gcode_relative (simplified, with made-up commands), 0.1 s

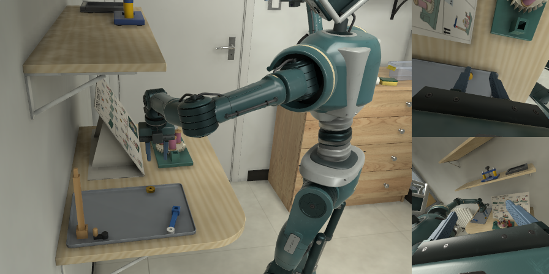R 355 -270 572, 27 96 -7, 95 -28 -12, 110. L 448 340 107, 6 -9 -99, -71 -71 2, 42. Base. Camera -305 1224 729, 49 -76 -43, -83 -56 4

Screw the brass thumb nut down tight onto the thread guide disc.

T2 G91 G1 X-9.0 Y18.1 Z-8.2 A1.3 B1.3 C1.8 S42.4
